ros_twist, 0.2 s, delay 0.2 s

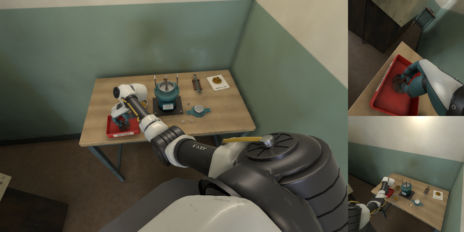R 582 -109 37, 0 0 -100, 50 87 0, 9, tips 13 35 124, 25 60 125, 6 57 124, -10 43 56, -22 42 50. Base. Head -36 54. Camera 55 -46 732, 47 -35 -81, -59 -81 0

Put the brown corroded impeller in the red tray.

twist: {linear: {x: 0.000, y: 0.000, z: 0.000}, angular: {x: 0.00, y: 0.00, z: 0.00}}
gripper: {position: 0.000}
thumb: {thumb_x: 0.007, thumb_y: 0.005, thumb_z: -0.004}
index: {index_x: 0.002, index_y: 0.008, index_z: 0.004}
middle: {middle_x: 0.000, middle_y: 0.000, middle_z: 0.000}
ring: {ring_x: 0.000, ring_y: 0.000, ring_z: 0.000}
little: {little_x: 0.000, little_y: 0.000, little_z: 0.000}
cmd_vel: {linear: {x: 0.000, y: 0.000}, angular: {z: 0.00}}
head: {pan: 0.00, tilt: 0.00}
